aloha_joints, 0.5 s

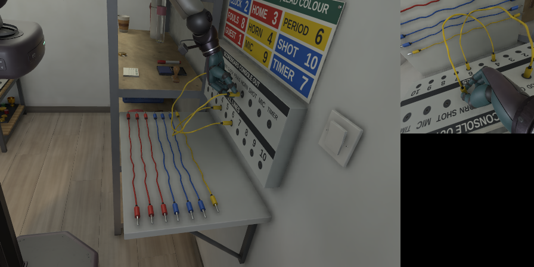R joints -4 55 4 80 -50 26 -73, 705 -30 274, 62 -67 -41, -3 50 -86, 1, tips 16 37 123, 16 59 125, 7 45 63, -10 43 55, -23 42 51. Torso joints 940. Base. Camera 350 -807 607, 28 81 -51, 96 -25 13
[-0.063, 0.953, 0.074, 1.399, -0.881, 0.447, -1.270, 0.01, 0.016, 0.037, 0.123, 0.016, 0.059, 0.125, 0.007, 0.045, 0.063, -0.010, 0.043, 0.055, -0.023, 0.042, 0.051, 0.940, 0.000, 0.000, 0.000]

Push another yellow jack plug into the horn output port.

[-0.095, 0.916, 0.026, 1.481, -0.908, 0.393, -1.208, 0.08, 0.017, 0.032, 0.124, 0.016, 0.063, 0.125, 0.007, 0.045, 0.063, -0.011, 0.043, 0.055, -0.022, 0.042, 0.051, 0.940, 0.000, 0.000, 0.000]
